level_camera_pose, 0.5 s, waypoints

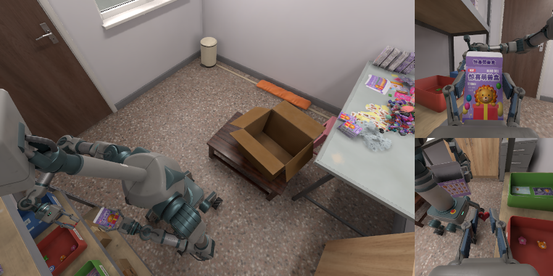R -676 945 121, 84 43 -35, -42 9 -90, 24. L -518 937 147, -91 -31 29, 31 -1 95, 71. Base. Camera 1682, -1 83 56, 100 1 0
R331736280584543465458509410024 L370734287409469529531499595071 B500500500

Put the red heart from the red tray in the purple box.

R350727292595491470470501405018 L370734287409469529531499595066
